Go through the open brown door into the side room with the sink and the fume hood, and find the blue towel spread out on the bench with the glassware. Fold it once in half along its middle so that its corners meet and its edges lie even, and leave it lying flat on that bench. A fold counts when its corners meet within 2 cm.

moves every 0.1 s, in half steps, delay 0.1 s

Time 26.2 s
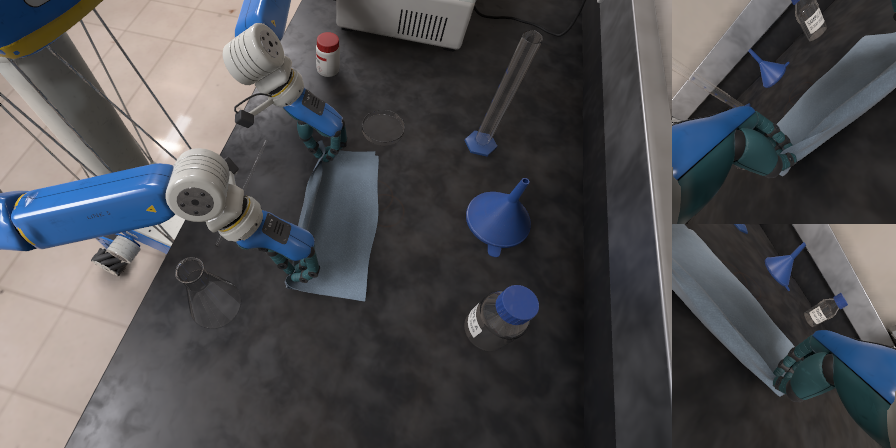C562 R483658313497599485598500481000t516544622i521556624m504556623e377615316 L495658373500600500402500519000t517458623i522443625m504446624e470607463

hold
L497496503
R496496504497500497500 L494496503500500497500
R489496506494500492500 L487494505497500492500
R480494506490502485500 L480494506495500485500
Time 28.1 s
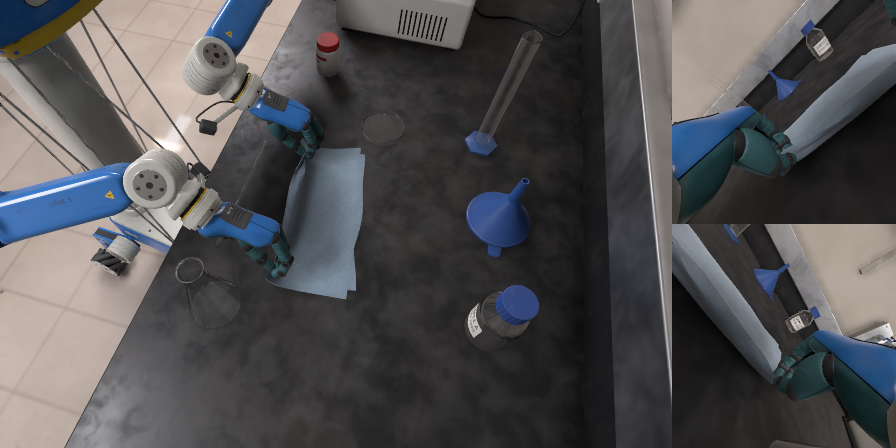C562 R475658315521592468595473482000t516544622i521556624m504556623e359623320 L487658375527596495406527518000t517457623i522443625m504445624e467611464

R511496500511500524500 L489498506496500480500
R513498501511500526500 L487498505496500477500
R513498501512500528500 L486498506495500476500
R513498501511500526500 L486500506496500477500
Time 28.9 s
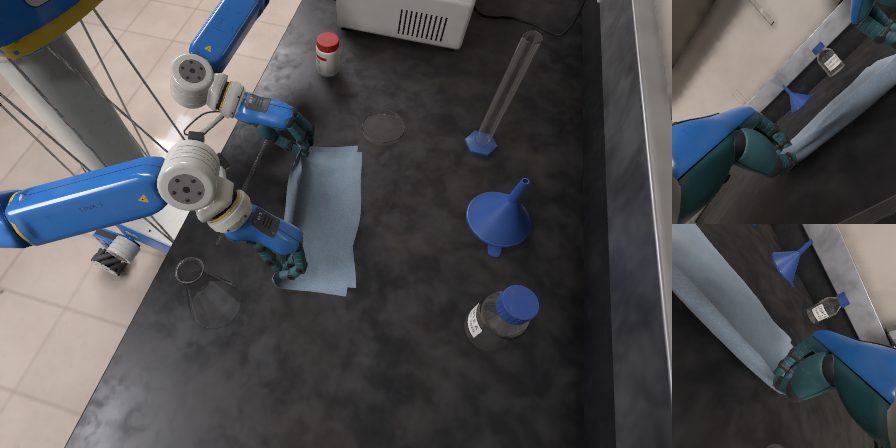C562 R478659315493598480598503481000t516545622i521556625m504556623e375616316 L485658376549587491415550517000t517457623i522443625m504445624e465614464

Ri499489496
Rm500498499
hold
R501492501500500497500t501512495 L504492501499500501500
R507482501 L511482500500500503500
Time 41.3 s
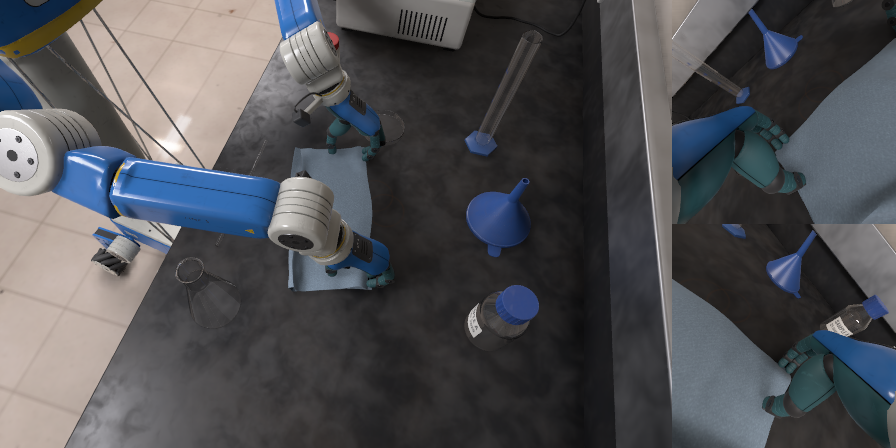C562 R508660312483599502598517491051t515514624i521579626m504580626e412600330 L509660377483599501402483506051t515486624i520420626m504420625e470605459

R490424502497504492500m500499499 L496430502498506490500i501501500
R483410503498506490500 L492416503498508490500
R473400505500506489500m500499500 L486406503498510487500e522466515
R463400504500508489500e456496456 L482406508500510489500e522464515
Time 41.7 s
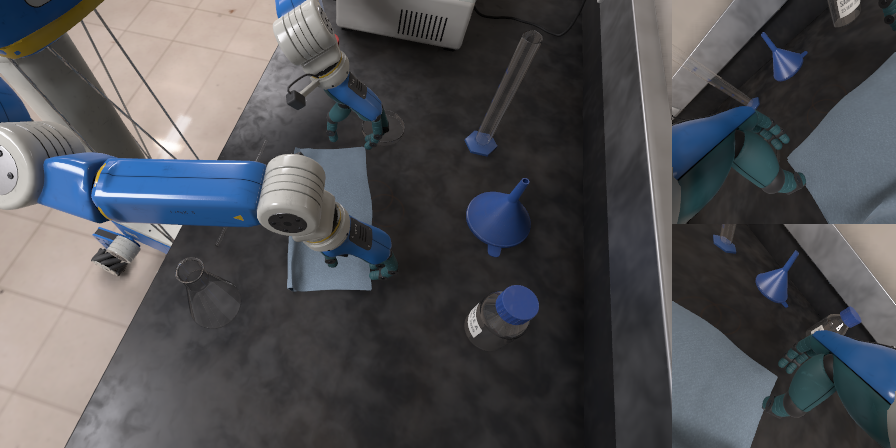C562 R507648312488599501599512488050t515514624i521579626m504580625e407601325 L509649376488599501401488509050t515486624i521421626m504420625e472601461

R451408503500506489500 L475408509500510489500e519466515
R439414504500508489500 L468410511498510490500e516470515
R438428505498506490500 L464420513498508490500
R444444505498506493500 L467436513500506492500
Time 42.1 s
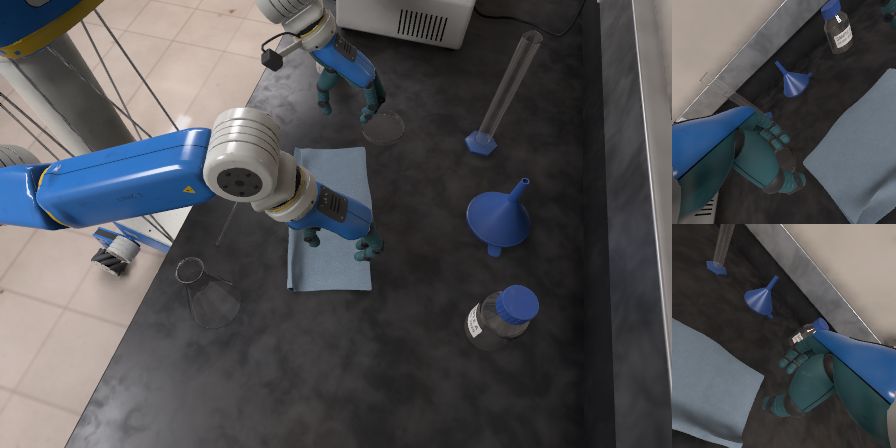C562 R500631313496600500599504484050t515514624i521579626m504580626e397601316 L505632378496600501401496516050t515486624i521421626m504420625e476595465

R461466504500504494500 L476460511500504494500
R480484504 L489480506
hold
hold
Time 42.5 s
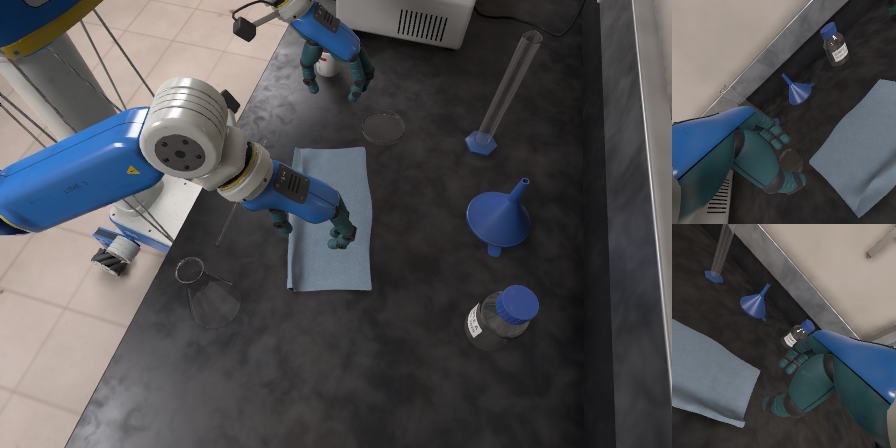C562 R492624313501600500598499481050t515514624i521579626m504580626e389602312 L501623379500600500402500519050t515486624i521421626m504420625e477593467

hold
R497496503
hold
L497498503
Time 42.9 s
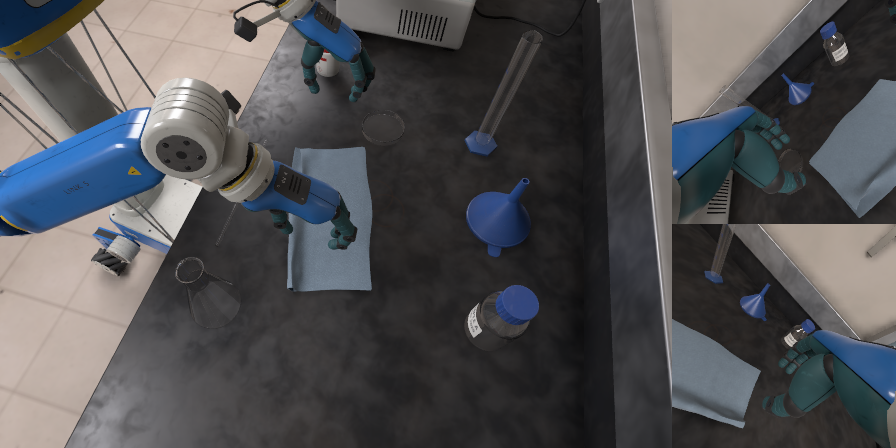C562 R492624313500600500598500481050t515514624i521579626m504580626e389602312 L501624379500600500402500519050t515486624i521421626m504420625e477593467

hold
L499498504
L499498504
hold
hold
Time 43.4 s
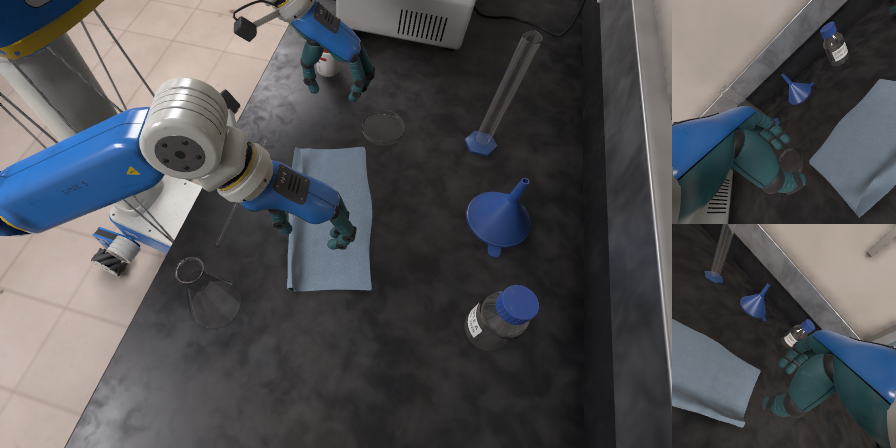C562 R492624313500600500598500481050t515514624i521579626m504580626e389602312 L501624379500600500402500519050t515486624i521421626m504420625e477593467

R494508500499498501500t500505500i500494500m500495500
R490520499497496503500
R484538496497494506500t500505500i500494500m500494500
R481550496496494507500t500504500i500493500m500494500
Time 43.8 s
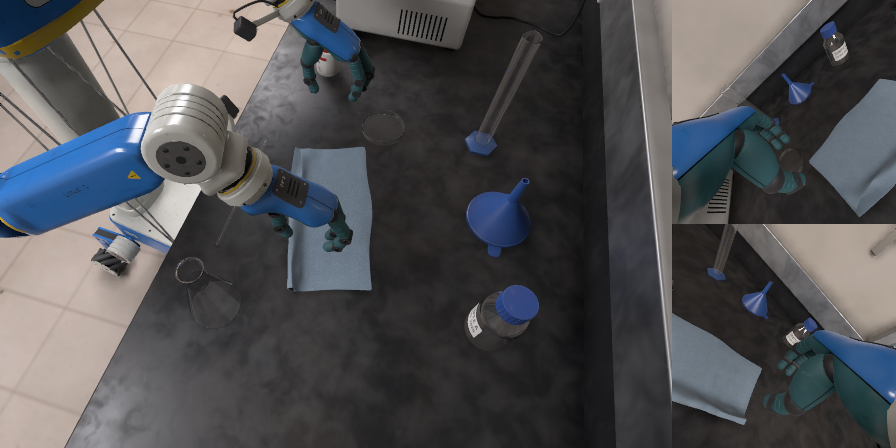C562 R491626313499600499598501482042t515518624i521574626m504575626e389603312 L501624379500600500402500519050t515486624i521421626m504420625e477593467

R481558496496492507500t500504500i500493500m500494500
R480560498495492506500t500504500i500493500m500494500
R483560498495492506500t500504500i500492499m500494500
R484560499496492507500t500504500i500493500m500494500
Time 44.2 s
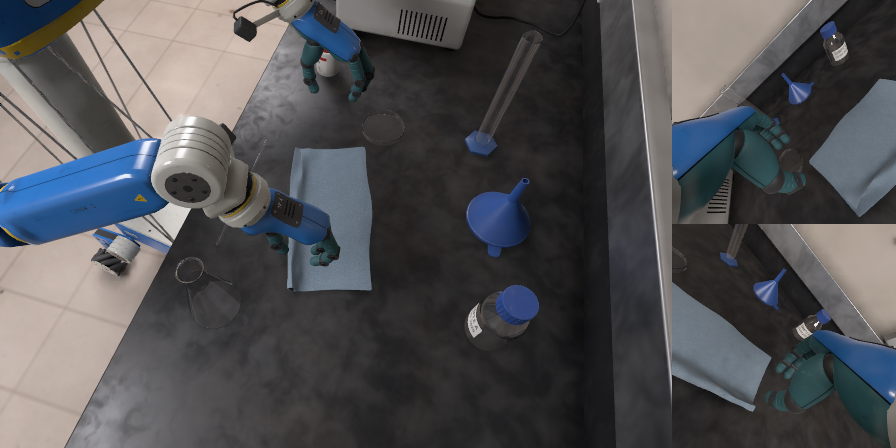C562 R487637312495600496599505487030t515522624i521566626m504568626e385606313 L501624379500600500402500519050t515486624i521421626m504420625e477593467

R487562499496492507500t500504500i500493500m500494500
R489560500496492507500t500505500i500494500m500494500
R492550503495494506500t500505500i500493500m500494500
R493538505496496504500t500505500i500493500m500494500
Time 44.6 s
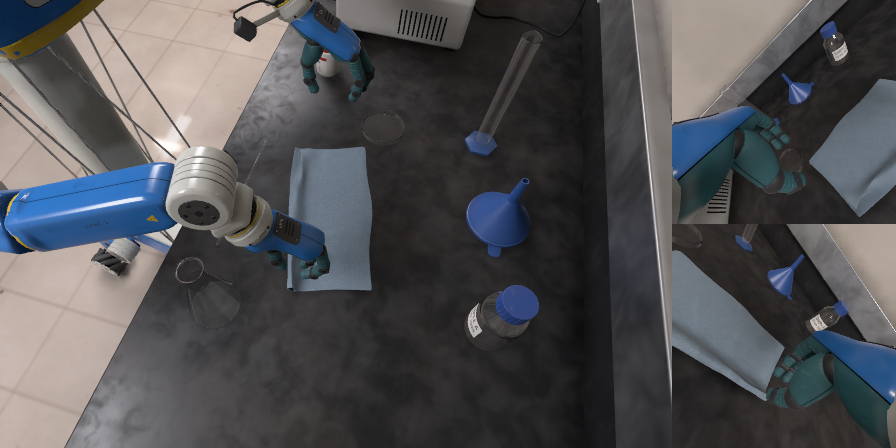C562 R485649311490599493599509492017t515527624i521558626m504561626e384609314 L501624379500600500402500519050t515486624i521421626m504420625e477593467

R493528505t500505500i500493500m500494500
R489528503t500505500m500494499
R486528503t500505500m500494499
R483526506t500505500
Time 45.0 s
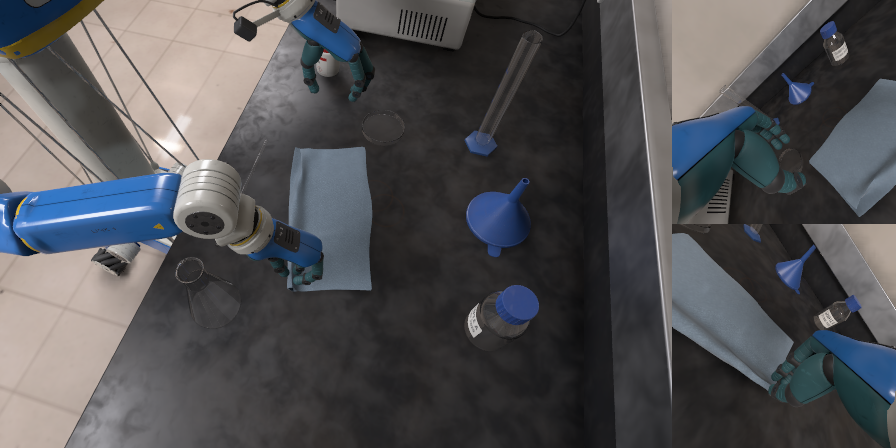C562 R484656311489599492599511493004t516533625i521550626m504553625e383611315 L501624379500600500402500519050t515486624i521421626m504420625e477593467

R483522506t500506500m500498500
R483520506t500506500i500498499m500495500
R486516503t500506499
R490512505t500507499
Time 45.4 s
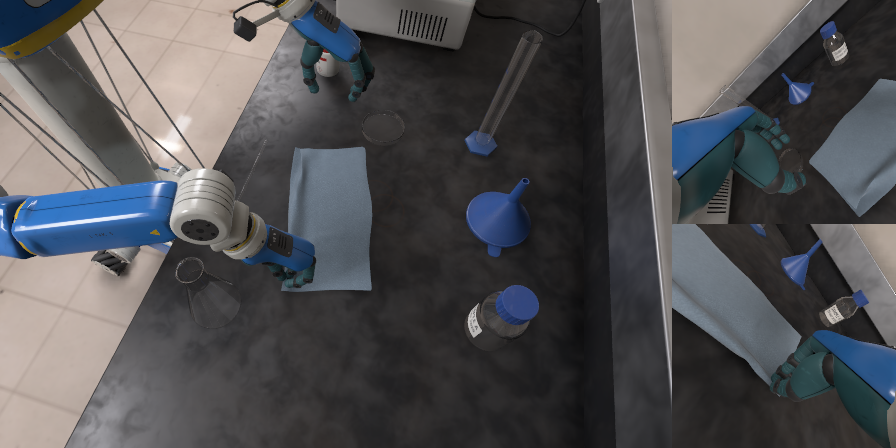C562 R481661312489599492599511493000t515538625i521548625m504549625e380613316 L501624379500600500402500519050t515486624i521421626m504420625e477593467

R494506503t500508499
R497504503
Rt501509499
Rt501508497i500497499m500498499
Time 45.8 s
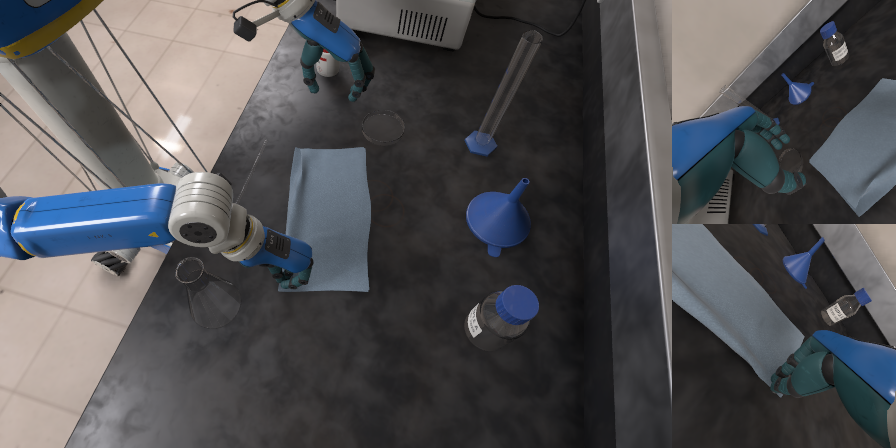C562 R480662312489599492599510493000t514539626i521547625m504546625e378614316 L501624379500600500402500519050t515486624i521421626m504420625e477593467

Rt502516494i499492497m501496498
Rt503523490i498487494m501494497
Rt503524491i498486494
R497494503t503522491
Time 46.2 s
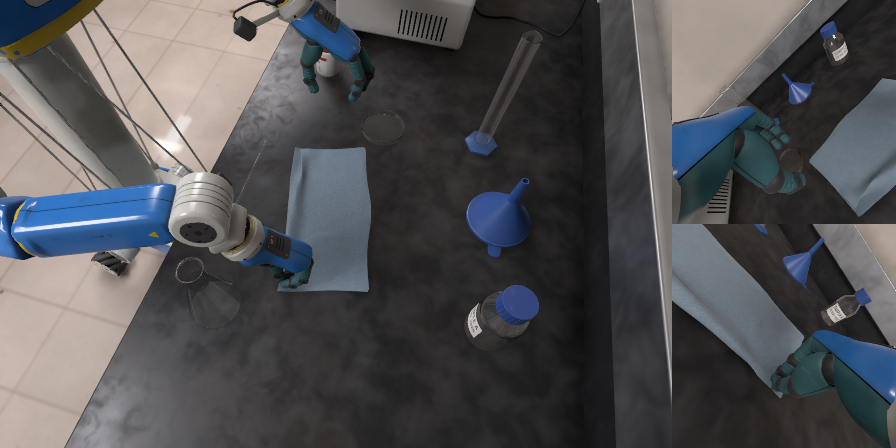C562 R480662312489599492599510493000t514541625i522547625m504546625e378614316 L501624379500600500402500519050t515486624i521421626m504420625e477593467

R496482502501500499500
R499464501503502497500t503518493i500489496m500498498
R500446500503504497500t502502497i502504500m500509500
R506428500503506494500t502481500i501521502m499524501
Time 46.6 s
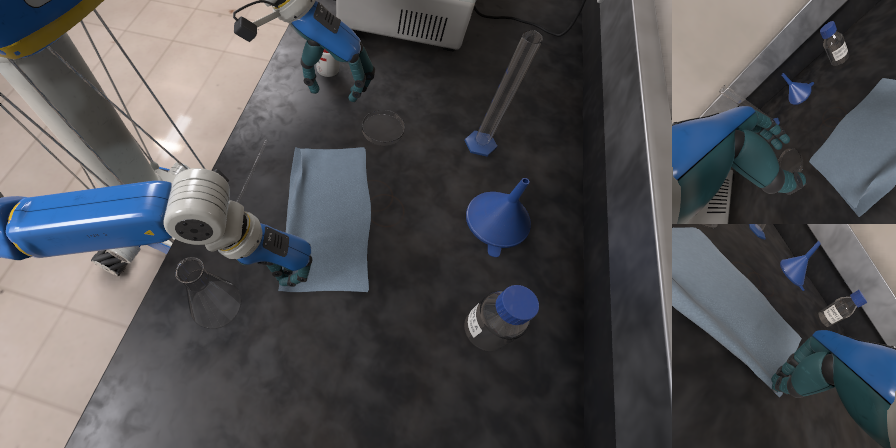C562 R480659312490599493599510492000t514542625i521548625m504546625e378614315 L501624379500600500402500519050t515486624i521421626m504420625e477593467

R510412501504508493500t502478500i500527500m499528501
R517404502504508493500t501477500m500521500
R521402503504508493500t500488500i500513500m501511500
R528404505504508493500i500505500
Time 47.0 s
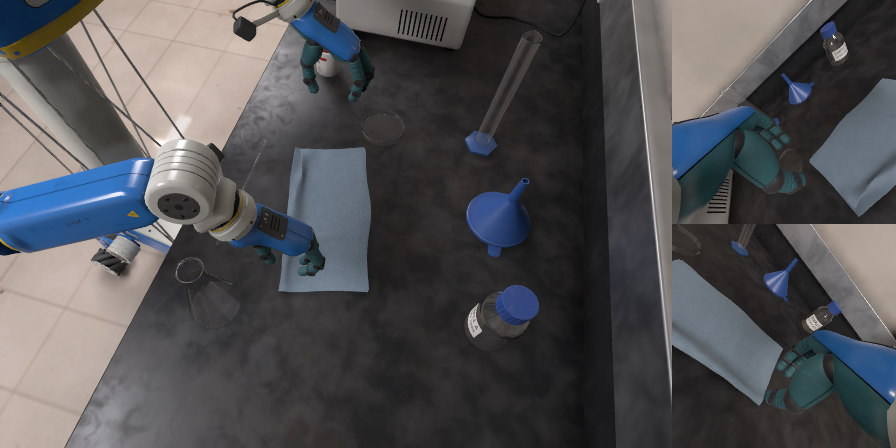C562 R482643312494600496599506488039t516520624i522574625m503574625e379610313 L501624379500600500402500519050t515486624i521421626m504420625e477593467

R536406506505510491500
R540418507504508493500m500501500
R536436509504506496500
R523458508503504497500
